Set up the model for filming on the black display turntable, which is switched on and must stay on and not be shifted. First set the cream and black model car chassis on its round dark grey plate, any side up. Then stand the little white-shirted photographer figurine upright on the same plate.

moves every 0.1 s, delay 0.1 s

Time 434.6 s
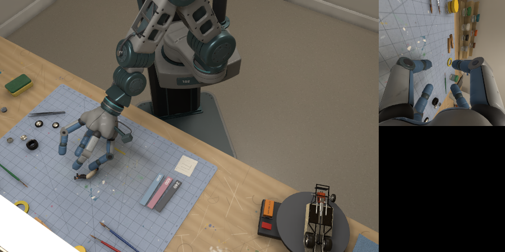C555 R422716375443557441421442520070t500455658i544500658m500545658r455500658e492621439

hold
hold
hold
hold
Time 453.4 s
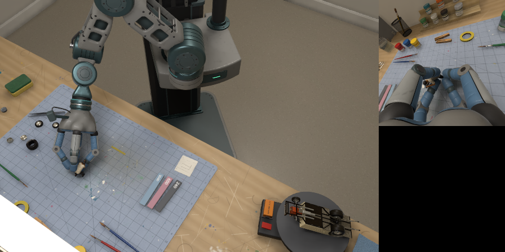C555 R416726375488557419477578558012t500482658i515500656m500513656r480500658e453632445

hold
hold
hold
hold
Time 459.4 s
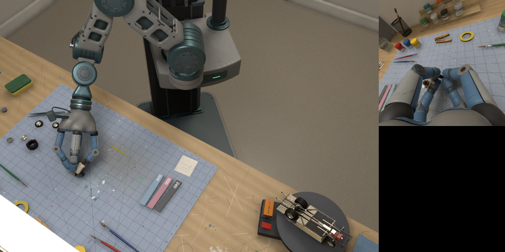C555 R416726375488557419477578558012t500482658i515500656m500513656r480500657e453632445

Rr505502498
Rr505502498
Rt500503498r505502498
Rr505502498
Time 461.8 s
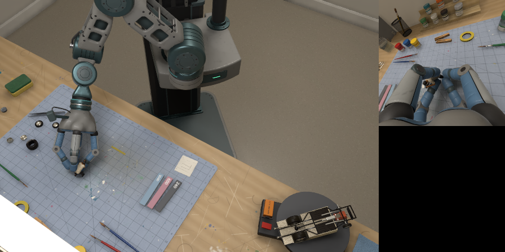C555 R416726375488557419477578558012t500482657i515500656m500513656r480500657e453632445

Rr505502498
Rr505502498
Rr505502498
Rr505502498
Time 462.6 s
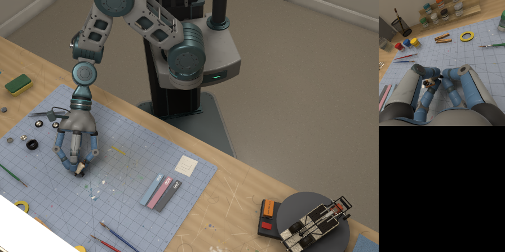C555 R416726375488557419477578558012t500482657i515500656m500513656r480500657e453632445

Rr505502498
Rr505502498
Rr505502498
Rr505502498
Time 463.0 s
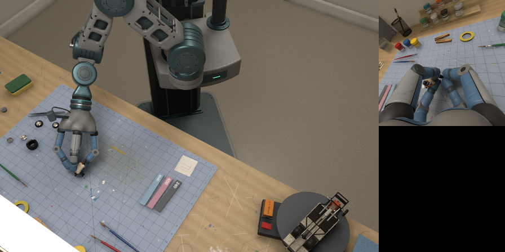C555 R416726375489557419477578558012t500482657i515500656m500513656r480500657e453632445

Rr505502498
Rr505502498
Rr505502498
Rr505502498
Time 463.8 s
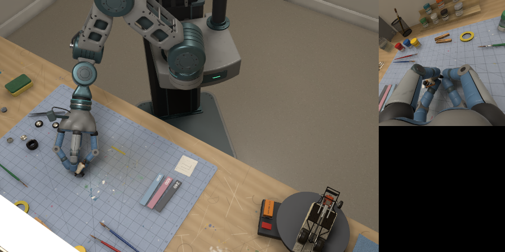C555 R416726375488557419477578558012t500482657i515500656m500513656r480500657e453632445

Rr505502498
Rr505502498
Rr505502498
Rr505502498
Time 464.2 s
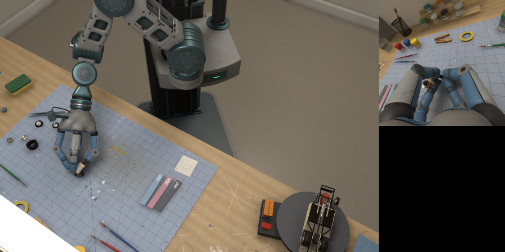C555 R416726375488557419477578558012t500482657i515500656m500513656r480500657e453632445

Rr505502498
Rr505502498
Rr505502498
Rr505502498
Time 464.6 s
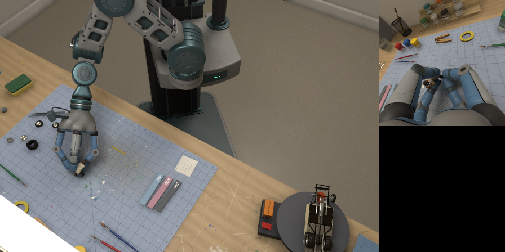C555 R416726375488557419477578558012t500482657i515500656m500513656r480500657e453632445

Rr505502498
Rr505502498
R500501500499500500500r505502498
R499502500497500499500r505502498
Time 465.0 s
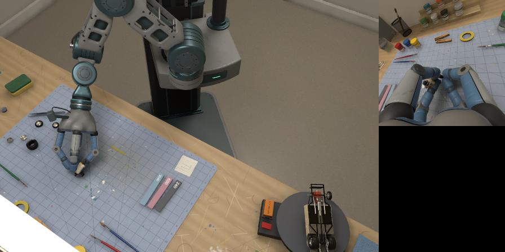C555 R416726375489557419477578558012t500482657i515500656m500513656r480500657e453632445

R499503500496500498500r505502498
R499503500r505502498
R500503501r505502498
R500502501r505502498
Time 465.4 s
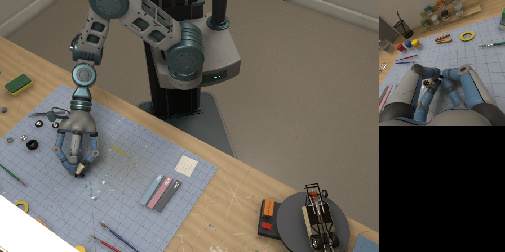C555 R416728375490554417478580555012t500482657i515500656m500513656r480500657e450635446

R500502500r505502498
Rr505502498
Rr505502498
Rr505502498
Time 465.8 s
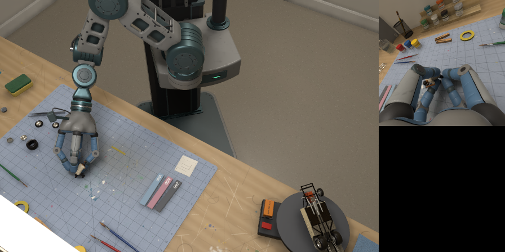C555 R416728375490554417478581555012t500482657i515500656m500513656r480500657e449635446

Rr505502498
Rr505502498
Rr505502498
Rr505502498
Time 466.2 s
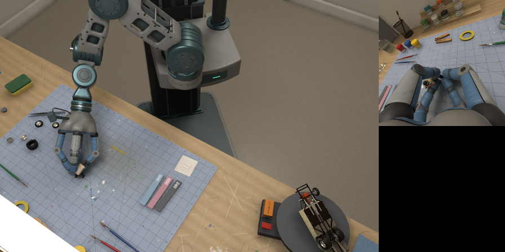C555 R416728375490554417478580555012t500482657i515500656m500513656r480500657e449635446

Rr505502498
R500501500r505502498
Rr505502498
Rr505502498
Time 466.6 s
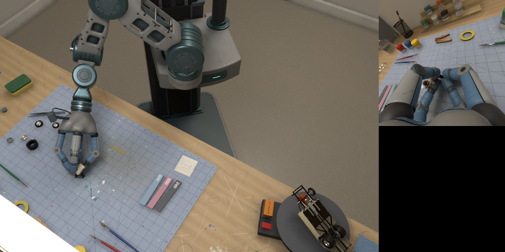C555 R416728375490554417478581555012t500482657i515500656m500513656r481500657e449635446

R500502500r505502498
Rr505502498
Rr505502498
R500501500r505502498
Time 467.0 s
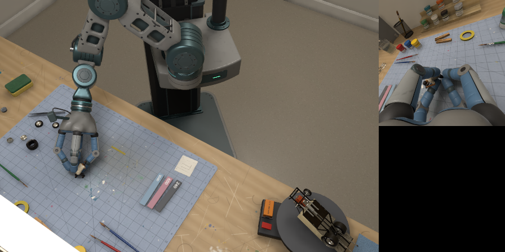C555 R416728375490554416478581555013t500482658i515500656m500513656r481500657e449635446

Rr504502498
Rr505502498
Rr505502498
Rt500502499r503501499
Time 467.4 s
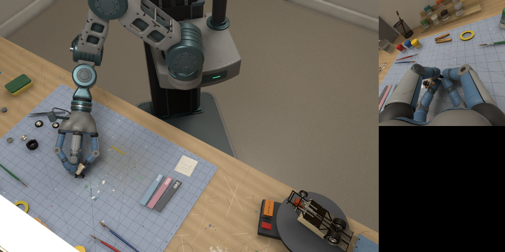C555 R416728375490554416478581555012t500482657i515500656m500513656r481500657e449635446

Rt500501500r501500500
R500501501t500498500i501500500m500502500r498500500
R499501501t500499500
hold
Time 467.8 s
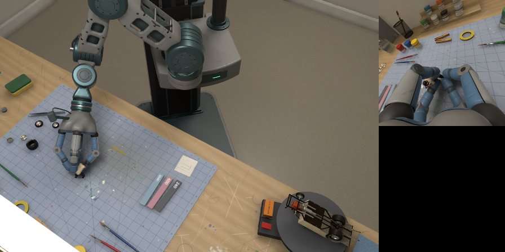C555 R416729375490554417478581555016t500479658i515500656m500514656r479500657e449635446

hold
R500500501r502500500
hold
hold
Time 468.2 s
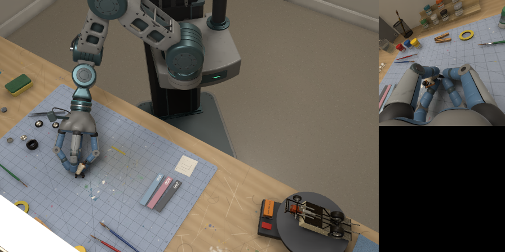C555 R415729375490554417478581555017t500479658i516500656m500515656r479500657e449635446

Rt500501499
hold
hold
Rr502500499
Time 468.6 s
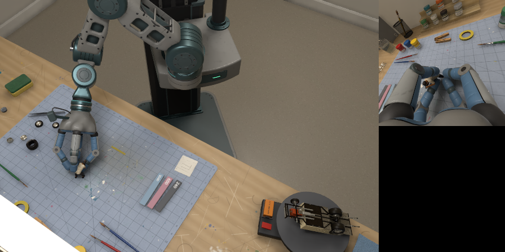C555 R415729375490554417478581555017t500479657i516500656m500515656r480500657e449635446

hold
Rt500502500
Rr502500499
hold
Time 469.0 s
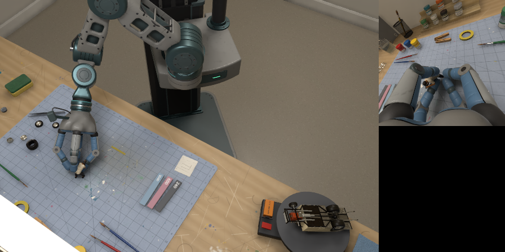C555 R415729375490554417478581555016t500480658i516500656m500515656r480500657e449635446

hold
Rr502500499
Rt500502499r503500499
hold
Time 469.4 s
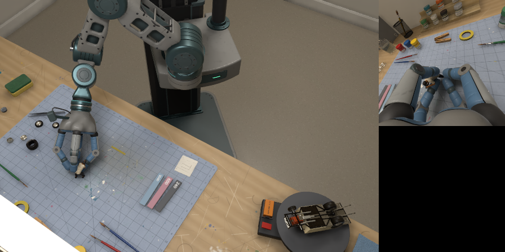C555 R415729375490554417478581555016t500480658i516500656m500515656r480500657e449635446

hold
hold
hold
hold
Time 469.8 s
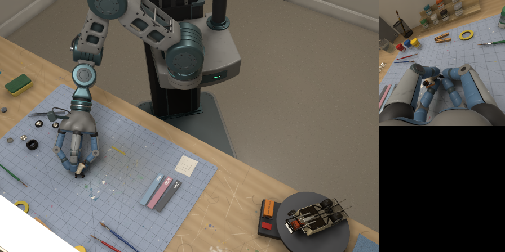C555 R415729375490554417478581555016t500480658i516500656m500515656r480500657e449635446

hold
hold
Rt500502499
hold
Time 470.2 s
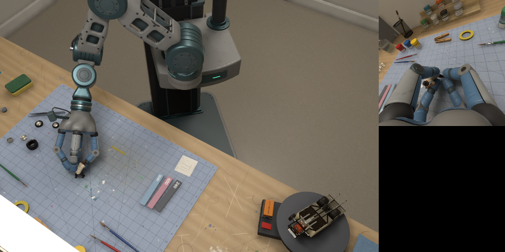C555 R415729375490554417478581555016t500480658i516500656m500515656r480500657e449635446

hold
hold
Rr503500499
hold
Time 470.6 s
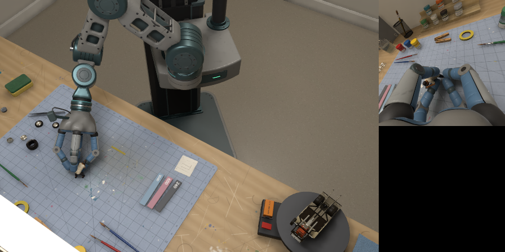C555 R415729375490554417478581555016t500480658i516500656m500515656r480500657e449635446

hold
hold
Rr504500499
hold
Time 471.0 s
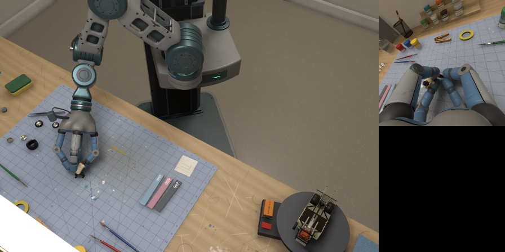C555 R415729375490554417478581555016t500480658i516500656m500515656r480500657e449635446

hold
hold
hold
hold
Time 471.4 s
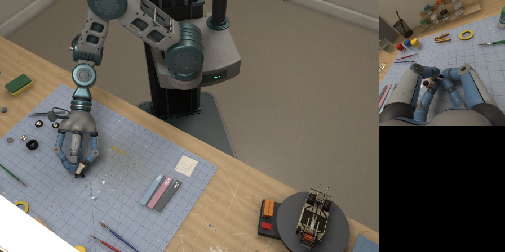C555 R415729375490554417478581555016t500480658i516500656m500515656r481500657e449635446

hold
hold
hold
hold
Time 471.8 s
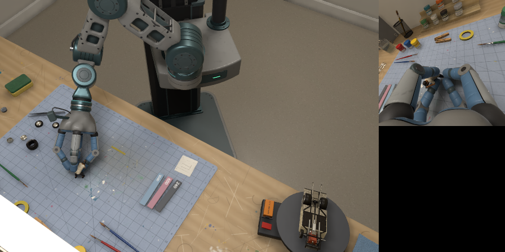C555 R415729375490554417478581555016t500480658i516500656m500515656r481500657e449635446

hold
hold
hold
hold
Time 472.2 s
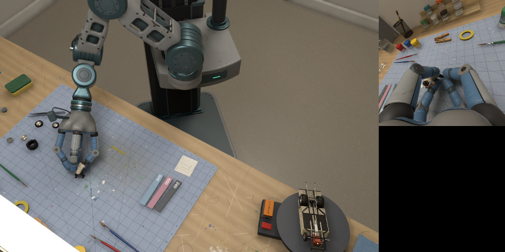C555 R415729375490554417478581555016t500480658i516500656m500515656r481500657e449635446

hold
Rt500502498
hold
hold
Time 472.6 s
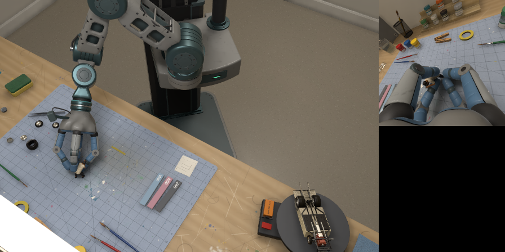C555 R415729375490554417478581555016t500480657i516500656m500515656r481500657e449635446

Rt500502499r503500498
Rt500502500
hold
hold
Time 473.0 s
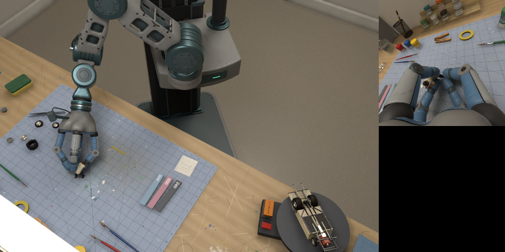C555 R415729375490554417478581555016t500480657i516500656m500515656r481500657e449635446

hold
hold
hold
hold
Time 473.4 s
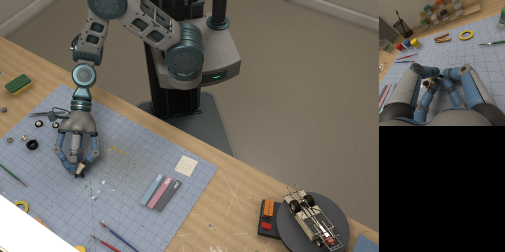C555 R415729375490554417478581555016t500480657i516500656m500515656r481500657e449635446

Rr503500499
hold
R500500499t500502500
hold
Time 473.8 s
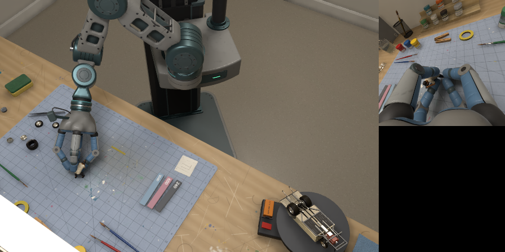C555 R415729375490554417478581555016t500480657i516500656m500515656r481500657e449635446

R500501499
R500501499
hold
hold
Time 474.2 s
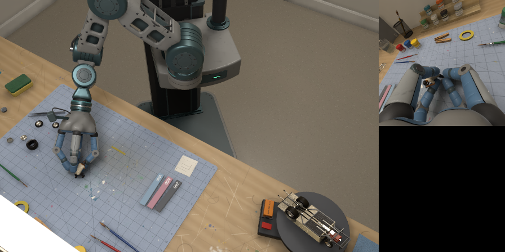C555 R415729375490554417478581555016t500480658i516500656m500515656r481500657e449635446

Rr502500500
Rt500503499
hold
hold
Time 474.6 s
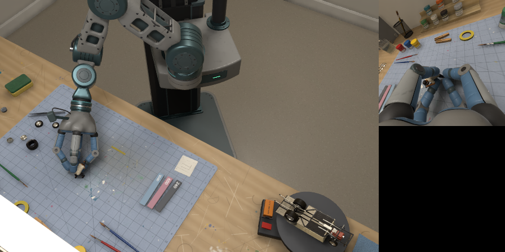C555 R415728375490554417478581555016t500480658i516500656m500515656r481500657e449635446

Rt500503498
hold
hold
hold
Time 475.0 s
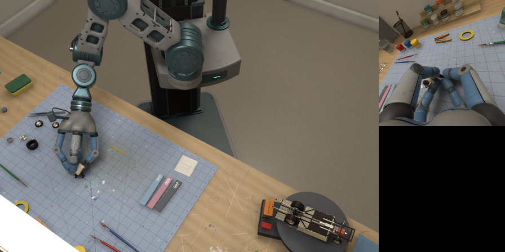C555 R415728375490554417478581555016t500480657i516500656m500515656r481500657e449635446

hold
Rr501500499
hold
hold
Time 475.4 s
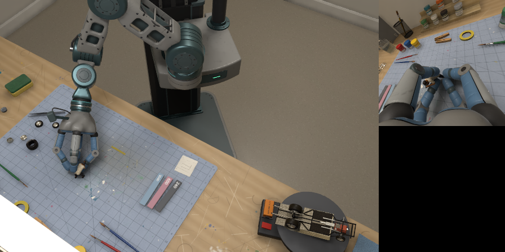C555 R415729375490554417478581555016t500480657i516500656m500515656r481500657e449635446

hold
Rt500502499r501500500
hold
hold
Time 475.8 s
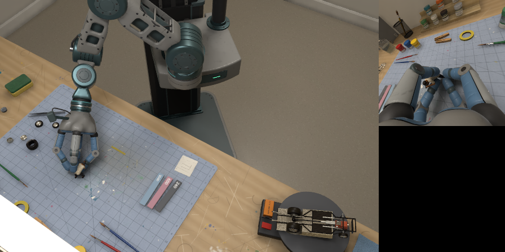C555 R415729375490554417478581555016t500480657i516500656m500515656r481500657e449635446

hold
hold
hold
hold
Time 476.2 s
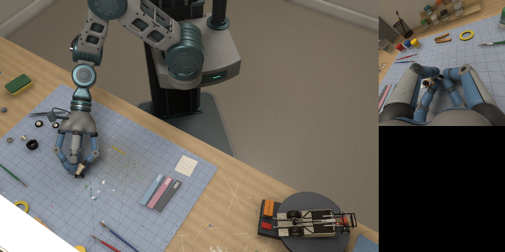C555 R415729375490554417478581555016t500480657i516500656m500515656r481500657e449635446

hold
Rt500502500
Rr501500501
hold
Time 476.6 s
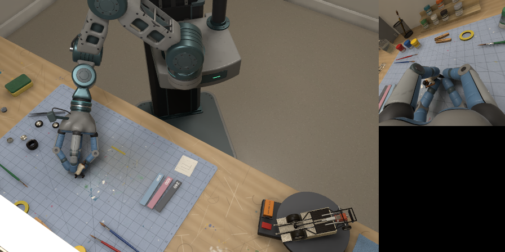C555 R415728375490554417478581555016t500480658i516500656m500515656r481500657e449635446

hold
Rt500503499
hold
Rr500500499
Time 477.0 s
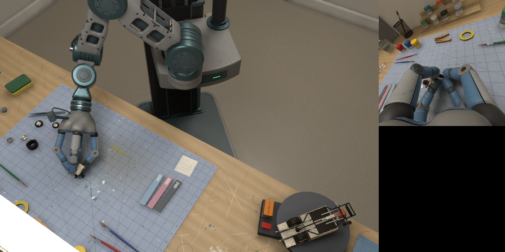C555 R415728375490554417478581555016t500480658i516500656m500515656r481500658e449635446

hold
Rt500503498
hold
hold
